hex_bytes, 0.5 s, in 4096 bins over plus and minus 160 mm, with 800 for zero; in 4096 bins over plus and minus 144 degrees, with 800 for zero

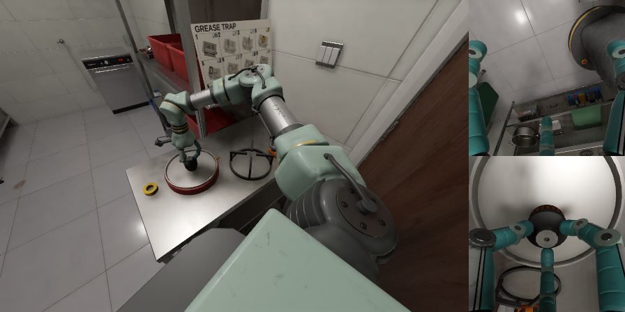R -198 490 482, 0 100 0, 9 0 100, 37, tips 0 -27 146, 23 13 147, -23 14 146. L -501 328 -62, 0 100 0, 69 0 73, 142, tips 0 82 147, 71 -41 147, -71 -41 147. Base. Head -47 45. Camera 599, 0 70 71, 100 0 0

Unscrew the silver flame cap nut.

8067FF8007FF7FEB94BAA80080C80A8008008008017F280A800800800800800800000800800800800800800800800800800800800800800
